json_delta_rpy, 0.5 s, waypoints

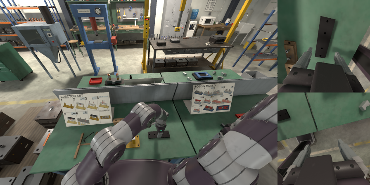R 239 -500 258, 0 0 -100, 0 -100 0, 94. L 383 -164 87, -1 0 -100, -100 -4 1, 76. Base. Camera 25 -6 860, 72 -1 -69, -2 -100 0

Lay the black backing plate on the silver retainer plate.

{"right": {"position": {"x": -0.3, "y": 0.3, "z": 0.2}}, "left": {"position": {"x": 6.5, "y": -10.5, "z": -73.6}, "rotation": {"roll": -0.6, "pitch": -0.8, "yaw": -0.5}}}
